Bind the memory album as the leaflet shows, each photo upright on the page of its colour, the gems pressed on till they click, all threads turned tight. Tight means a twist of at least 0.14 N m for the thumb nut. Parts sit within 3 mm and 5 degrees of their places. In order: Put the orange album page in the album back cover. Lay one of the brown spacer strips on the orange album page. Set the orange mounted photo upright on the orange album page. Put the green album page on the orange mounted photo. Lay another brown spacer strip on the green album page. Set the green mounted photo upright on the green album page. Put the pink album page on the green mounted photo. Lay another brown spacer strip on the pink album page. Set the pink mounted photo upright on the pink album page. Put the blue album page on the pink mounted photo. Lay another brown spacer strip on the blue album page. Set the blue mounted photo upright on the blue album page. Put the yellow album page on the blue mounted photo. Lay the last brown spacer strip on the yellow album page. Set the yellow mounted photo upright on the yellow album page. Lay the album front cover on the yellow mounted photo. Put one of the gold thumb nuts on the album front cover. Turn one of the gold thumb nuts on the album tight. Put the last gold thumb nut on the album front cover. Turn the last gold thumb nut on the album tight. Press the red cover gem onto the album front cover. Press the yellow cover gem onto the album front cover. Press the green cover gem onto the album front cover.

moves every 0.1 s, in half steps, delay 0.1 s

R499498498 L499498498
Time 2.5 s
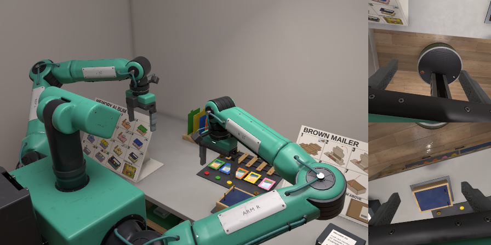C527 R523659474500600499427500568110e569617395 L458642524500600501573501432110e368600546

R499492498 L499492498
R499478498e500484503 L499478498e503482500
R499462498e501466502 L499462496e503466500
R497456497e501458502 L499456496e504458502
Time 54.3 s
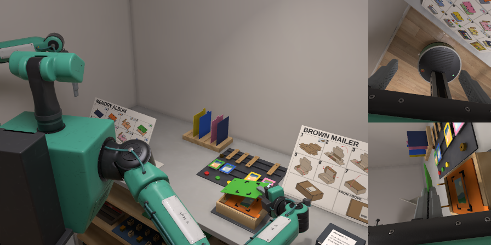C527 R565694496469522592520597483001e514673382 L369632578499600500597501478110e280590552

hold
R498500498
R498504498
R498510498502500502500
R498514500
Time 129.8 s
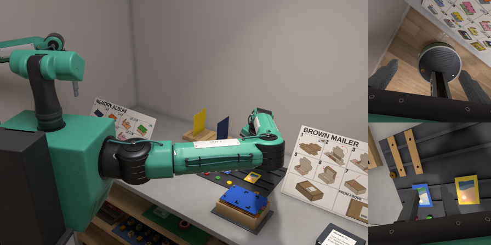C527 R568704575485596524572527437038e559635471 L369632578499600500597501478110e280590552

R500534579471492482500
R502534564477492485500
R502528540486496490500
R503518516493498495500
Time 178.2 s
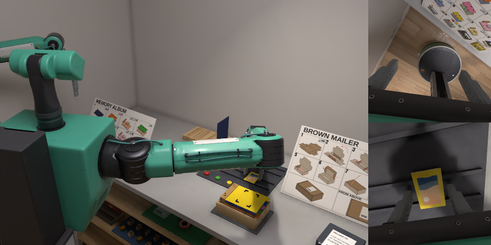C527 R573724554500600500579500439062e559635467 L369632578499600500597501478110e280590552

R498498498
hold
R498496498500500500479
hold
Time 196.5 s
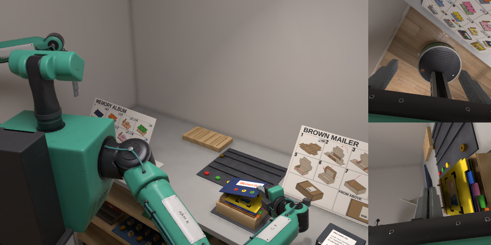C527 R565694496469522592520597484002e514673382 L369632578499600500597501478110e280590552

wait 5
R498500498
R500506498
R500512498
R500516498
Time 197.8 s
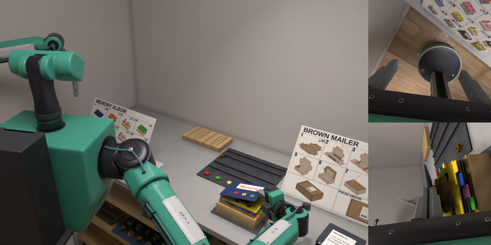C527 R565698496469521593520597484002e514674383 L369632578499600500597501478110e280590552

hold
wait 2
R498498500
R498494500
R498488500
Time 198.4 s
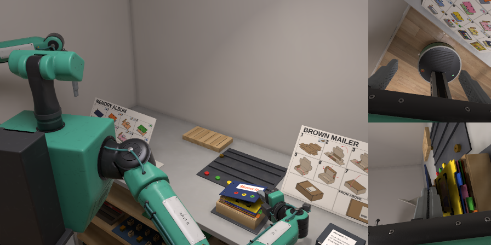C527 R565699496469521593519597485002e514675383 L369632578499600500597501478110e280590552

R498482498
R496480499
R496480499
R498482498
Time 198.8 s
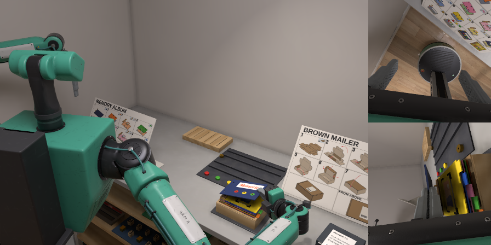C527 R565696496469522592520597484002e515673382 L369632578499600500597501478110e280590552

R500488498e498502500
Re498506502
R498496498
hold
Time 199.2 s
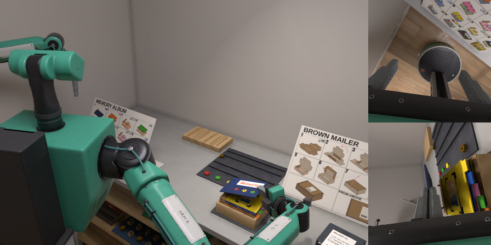C527 R565694496469522592520597484002e515673382 L369632578499600500597501478110e280590552

hold
R498498498
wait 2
R496502499
R496506501
R496512501
R494516501
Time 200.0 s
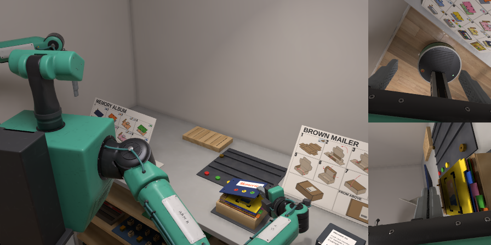C527 R565695496469522592520597484002e514673382 L369632578499600500597501478110e280590552

R496516501
R498512500
R498508498
R498506498
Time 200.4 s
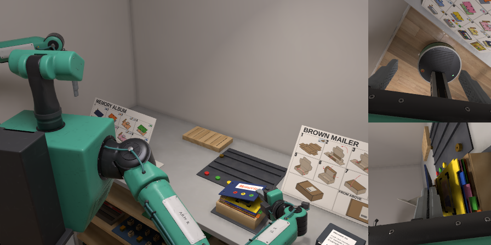C527 R564698496469522592520597484002e514675383 L369632578499600500597501478110e280590552

R498504498498500498500
hold
hold
R498498500
R498494500
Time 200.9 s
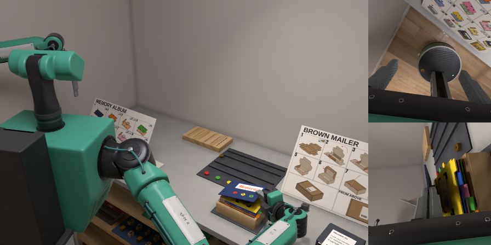C527 R564699496469521593519597485002e514675383 L369632578499600500597501478110e280590552

R498488498
R498482498
R498478498
R498480498
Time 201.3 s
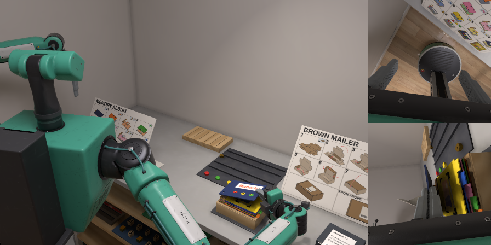C527 R564697496469522592520597483002e514673383 L369632578499600500597501478110e280590552

R498484498
R498488498
R498492498e498506500
hold
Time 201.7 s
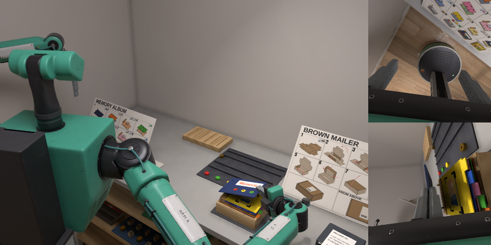C527 R564694496469523592520597483002e515672382 L369632578499600500597501478110e280590552

hold
hold
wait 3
R500502498
R501506496
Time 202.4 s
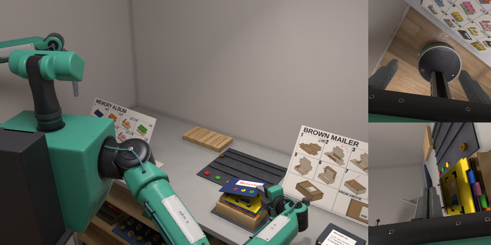C527 R564694496469522592520597483002e514673382 L369632578499600500597501478110e280590552

R501512494
R501514492500502500500
R501514494
R499512496
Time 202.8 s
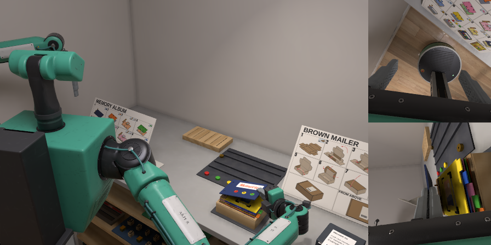C527 R565697495469522592520597483002e514674382 L369632578499600500597501478110e280590552

R500508498
R498506500
hold
hold
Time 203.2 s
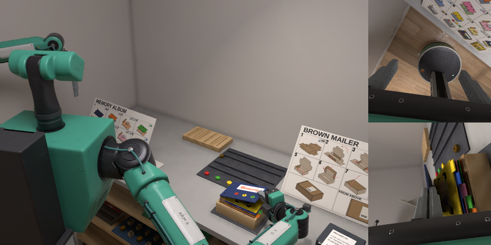C527 R565699495470522593519597483002e514675383 L369632578499600500597501478110e280590552

hold
R498498498502500500540
R498498498502500500540
R498498498500500500540
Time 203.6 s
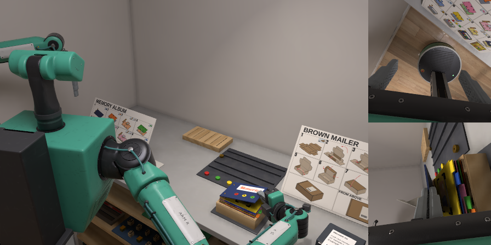C527 R565699495470522593520597484012e514675383 L369632578499600500597501478110e280590552

R498496498500500498523
hold
R498498498500500500500
hold
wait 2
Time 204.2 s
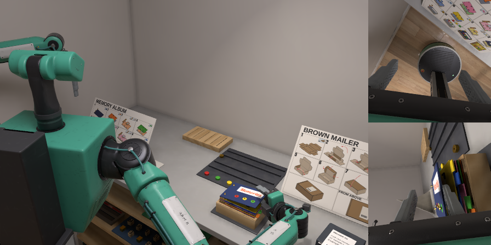C527 R565699495470522593520597483046e514675382 L369632578499600500597501478110e280590552

R503496495
R509496491
R518494483
R526494476
R525496478
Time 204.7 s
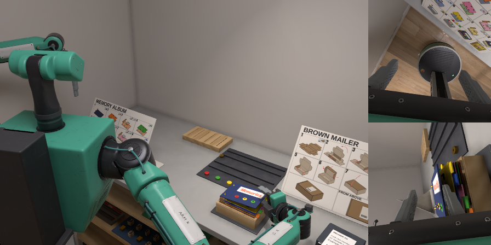C527 R568699493470522593520597483046e514674383 L369632578499600500597501478110e280590552

R518496483e505504505
R509496491
hold
hold
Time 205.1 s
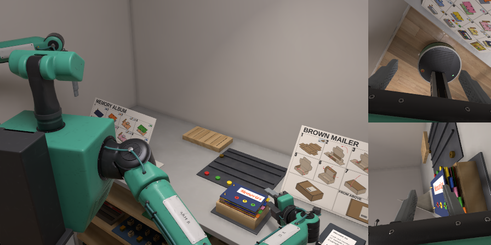C527 R572698490470522593520597483046e515674383 L369632578499600500597501478110e280590552

hold
R498490498e500494502 L498492498e500492500
R498476498e500480502 L498478498e500478500
R498460498e500464500 L498462498e500464500
R498448498e502454500 L496450499e502456500
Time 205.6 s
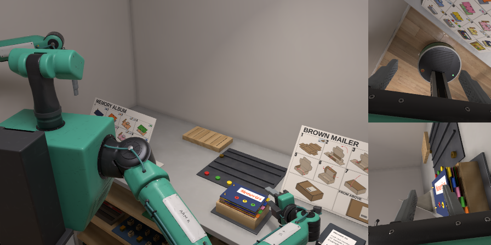C527 R572696490470522593520597483046e515672384 L369630578499600500597501478110e280588552

R498444498e502452500 L496444499e502454500
R498450498e502454500 L498450498e500456500
R498456498e502458502 L498458498e500458500
R498460500e500460502 L498462498e500460500
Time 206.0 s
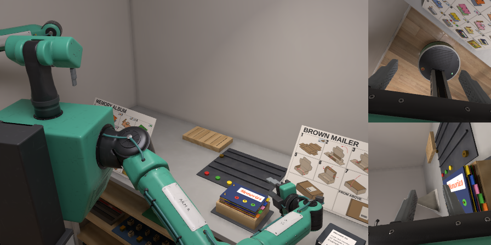C527 R572686490470522593520597483046e515662383 L369619578499600500597501478110e280578552

R498466500e500464502 L498468498e498462502
R498480498e501476504 L495482497e498474502
hold
hold
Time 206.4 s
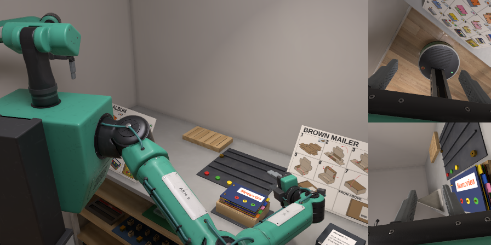C527 R572679490470522593520597483046e515655384 L369613578499600500597501477110e280571552

R498498498
hold
R498498498500500500492 L498498498
R497500505497498496500
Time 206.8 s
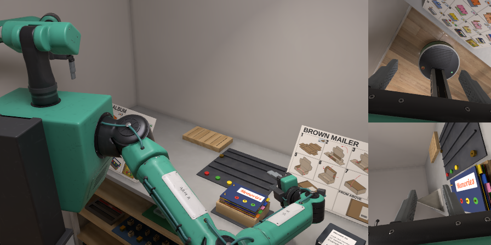C527 R572679490470522593520597483046e515655384 L369613578499600500597501478110e280571552

R496506511493496493500
R496514525484492488500
R496522537477490485500
R495528545473488482500
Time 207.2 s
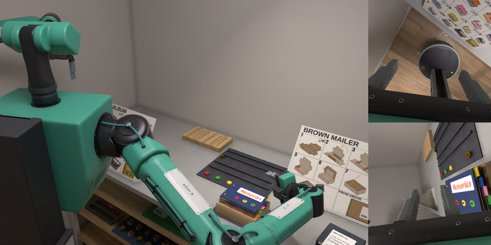C527 R572682494467532589527593477038e519652385 L369613578499600500597501478110e280571552

R496534549470486478500
R496536551470486478500e559454539
R494536554470486478500e560456547
R494534552470486478500e559454551
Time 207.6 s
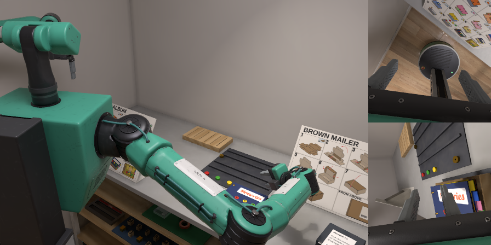C527 R571690505465554576543582462038e530642392 L369613578499600500597501478110e280571552

R494536550470486478500
R495536545470488478500
R496534541470488478500
R496534537470486476500
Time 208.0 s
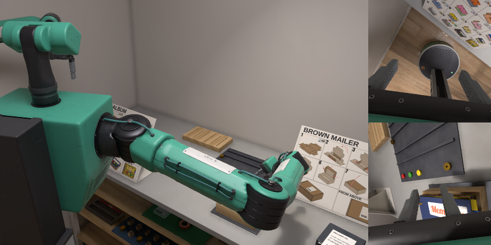C527 R570698515469575559560564451038e542632403 L369613578499600500597501478110e280571552

R497532531470486476500
R498530527470486478500
R499528520470486478500
R499526518470486478500
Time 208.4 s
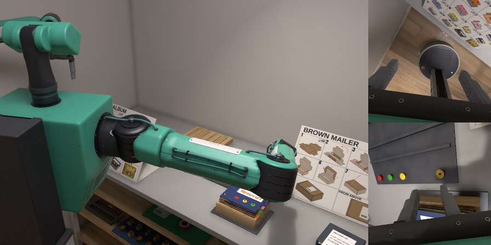C527 R570706522477590537574541447038e551625418 L369613578499600500597501478110e280571552

R498524514470488478500
R500522510470488478500
R501522508470486478500
R501522508473488482500
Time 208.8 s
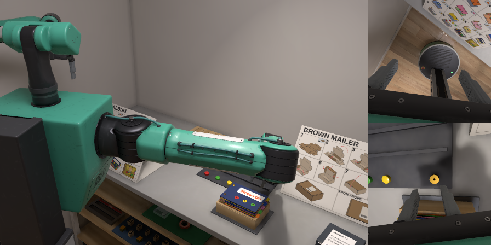C527 R570712525490598515584517448038e556622431 L369613578499600500597501478110e280571552

R501524504477490483500
R500522500486494488500
R500516500493496495500
R500508498498498498500
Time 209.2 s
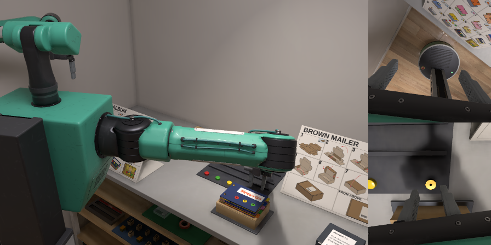C527 R571717526499600501588501453038e558621442 L369613578499600500597501478110e280571552

hold
hold
hold
R498506498500496500496
R498518498500492500500
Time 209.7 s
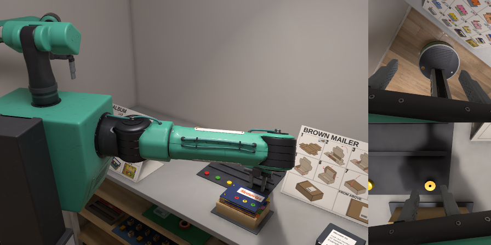C527 R571718526500600500589500453038e559621443 L369613578499600500597501478110e280571552

R498528498500488500500
R500532498500488498500
R500524498500492498500
R498514500
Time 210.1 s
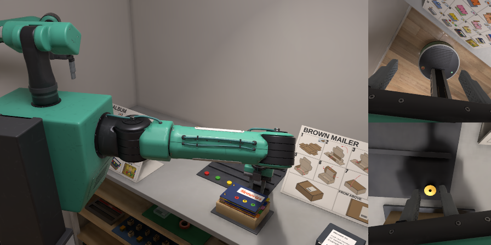C527 R571724526500600500592500460034e559622446 L369613578499600500597501478110e280571552

hold
hold
hold
R498496498502500500478
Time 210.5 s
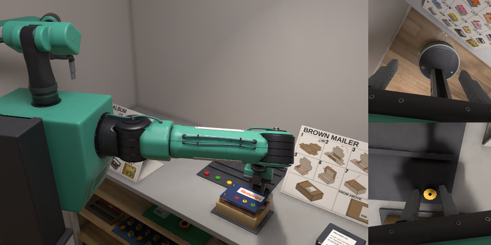C527 R571726526500600500592500461034e559622448 L369613578499600500597501478110e280571552

hold
R498498498500500500500
hold
hold
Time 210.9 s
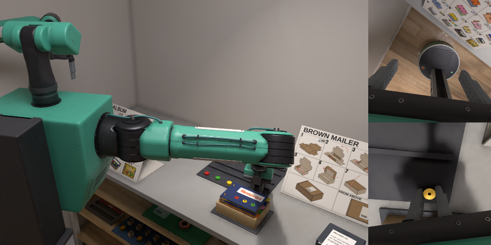C527 R571726526500600500592500461020e559622447 L369613578499600500597501478110e280571552

hold
R498486498500498500500
R495472497500494500500
R489448496500482500500
R481426493500466500500
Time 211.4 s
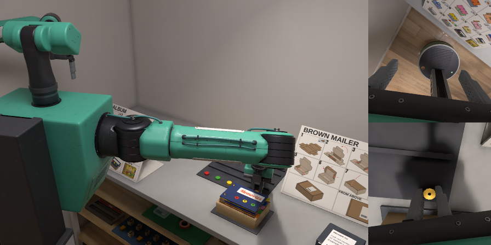C527 R571724526500600500593500463020e559622446 L369613578499600500597501478110e280571552

R467414485500446500500
R456412479500434500500
R447416472498428500500e484508448
R438424465498426500500e482516448
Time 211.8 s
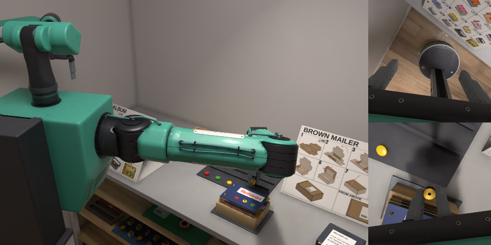C527 R565707523500600501600500499020e557621435 L369613578499600500597501478110e280571552

R429436459498426500500
R424450453498426502500
R423468451498424502500
R428480455498424500500
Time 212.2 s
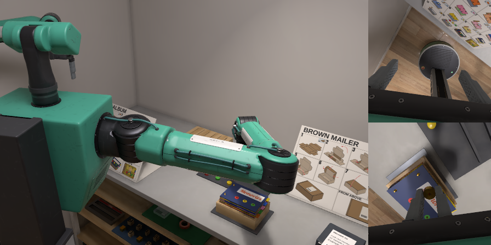C527 R551693515500600500586500551020e553624423 L369613578499600500597501478110e280571552

R437496459498428500500
R446508466498434502500e488508478
R462516478498448502500
R475518486500464500500
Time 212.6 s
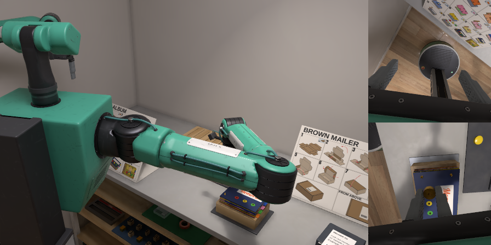C527 R538692506499600499548501588020e550625415 L369613578499600500597501478110e280571552

R489516492500482500500
R495510497
R498504498
hold
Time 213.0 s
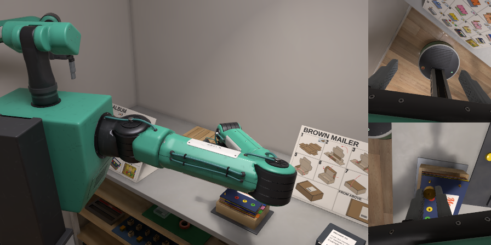C527 R535695504499600499532502595020e549625415 L369613578499600500597501478110e280571552

hold
hold
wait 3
R498508498
R498518498
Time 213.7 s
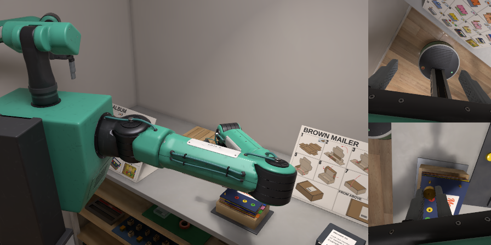C527 R535696504499600499532501595020e549625415 L369613578499600500597501478110e280571552

R500530498500502500500
R500536500
R500532498502502498500
R498522498
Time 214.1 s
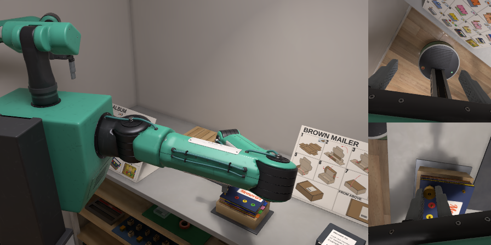C527 R535703504499600498533502594020e550624416 L369613578499600500597501478110e280571552

R498514498
R498508498
hold
R498500500500500500500
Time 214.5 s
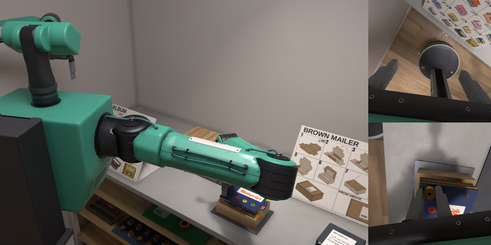C527 R535706504500600499534501594020e551623417 L369613578499600500597501478110e280571552

hold
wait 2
R500500500500546500500e500506502
R500500500500592500500
R500500500500610500500e501506504
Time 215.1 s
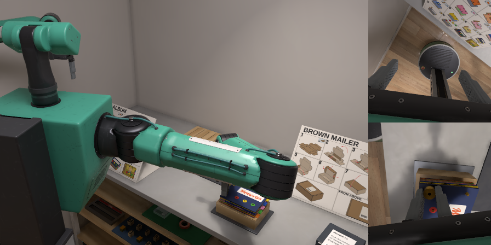C527 R535706504500600499545501589020e551624418 L369613578499600500597501478110e280571552

R500500500500614498500
R500500500500614498500e500508502
R500500500502612498500
R500500500502614498500
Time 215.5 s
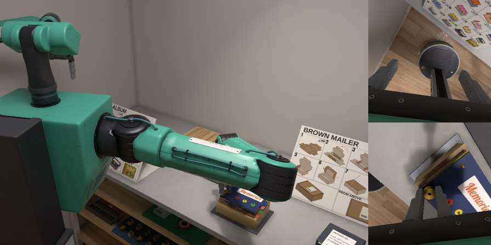C527 R535706504500600498596501528020e551625417 L369613578499600500597501478110e280571552

R500500500502614498500e500504502
R500500500500612498500
R502500500500612498500e500508502
R502500500500612498500
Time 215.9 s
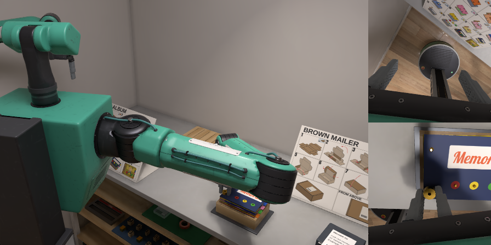C527 R535706504499600499585500448020e551626417 L369613578499600500597501478110e280571552

R502500500500614498500e501506504
R502500500500612498500
R502500500500612498500e500506502
R502500500500614498500
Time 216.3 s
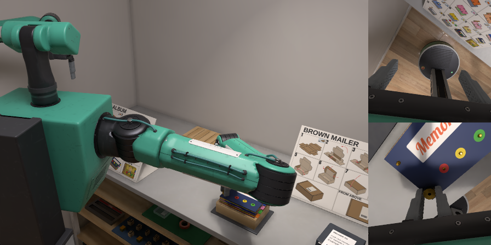C527 R535706504499600499520499402020e550627417 L369613578499600500597501478110e280571552

R502500498500614498500
R502500498500612498500
R502500498500604498500
R502500498498568498500
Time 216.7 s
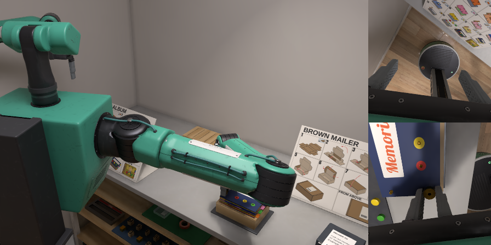C527 R535706504499600499441499419020e550627416 L369613578499600500597501478110e280571552

R502500498498520498510
R502500498500460498508
R500500498500412500500
R498498498500392500500e503494504
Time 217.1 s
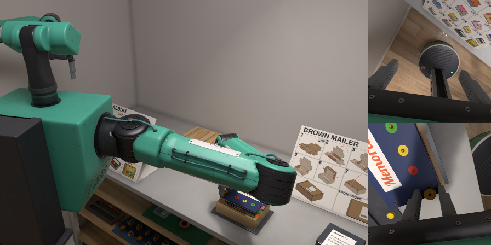C527 R535706504500600499429499430028e550626417 L369613578499600500597501478110e280571552

R498498498500390500500
R498498498500388500500e502496502
R498498498500388500500
R500496500500388500500e502496502
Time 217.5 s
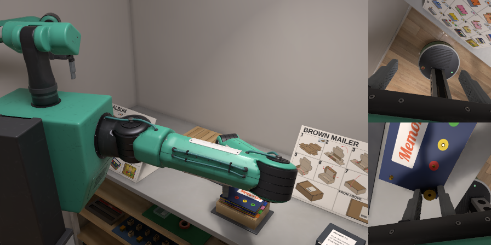C527 R535707504500600499502499400028e551625417 L369613578499600500597501478110e280571552

R498498498500390500500
R498498498500390500500e501500504
R498498498500388500500
R500498500500388500500
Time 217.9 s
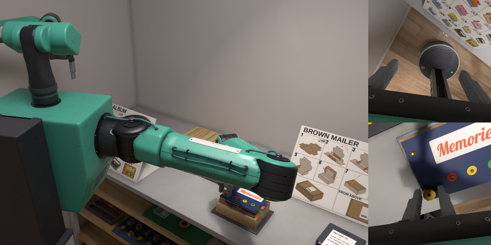C527 R535707504500600499575499433028e551624417 L369613578499600500597501477110e280571552

R498498498500388500500e503494504
R498498498500388500500
R498498498500390500500e501500504
R498498498500390502500
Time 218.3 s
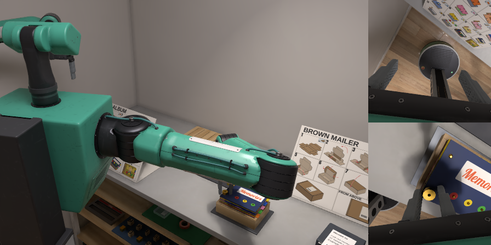C527 R535707504500600499599500511028e551623418 L369613578499600500597501478110e280571552

R500498498500388502500
R500498498500388500500e501498506
R498498498500396500500
R498498498500434500500
